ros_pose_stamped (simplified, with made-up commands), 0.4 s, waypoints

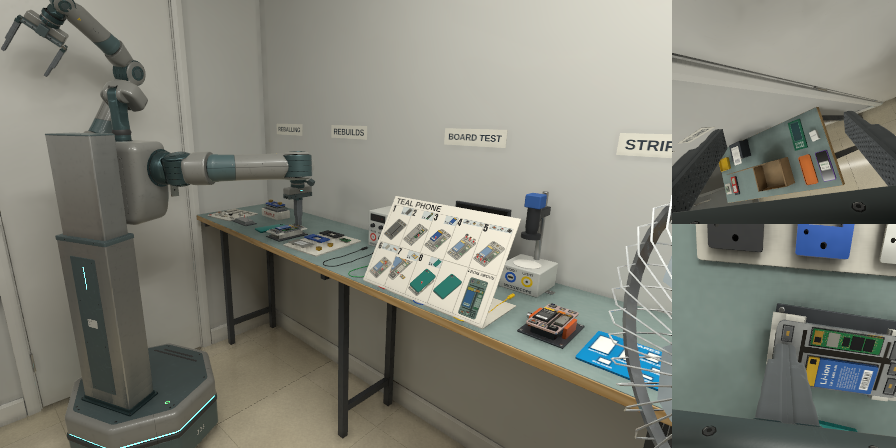R 506 -497 872, 0 0 -100, -89 45 0, 0. L -23 336 1538, -19 64 -75, 64 -49 -59, 128. Base. Camera -1103 -1292 1345, 90 34 -26, 36 -93 0
right_pose: {position: {x: 0.5062, y: -0.4966, z: 0.8718}, orientation: {x: -0.524, y: 0.852, z: 0.001, w: 0.003}}
right_gripper: {position: 0.0000}
left_pose: {position: {x: -0.0234, y: 0.3358, z: 1.5385}, orientation: {x: -0.864, y: -0.356, z: -0.036, w: 0.355}}
left_gripper: {position: 0.1280}
base: {forward: 0.0000, left: 0.0000, turn_left: 0.000}

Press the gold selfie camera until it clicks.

right_pose: {position: {x: 0.5096, y: -0.4835, z: 0.8908}, orientation: {x: -0.519, y: 0.855, z: 0.000, w: 0.002}}
right_gripper: {position: 0.0190}
left_pose: {position: {x: -0.0207, y: 0.3340, z: 1.5393}, orientation: {x: -0.864, y: -0.354, z: -0.036, w: 0.355}}
base: {forward: 0.0002, left: 0.0002, turn_left: 0.001}
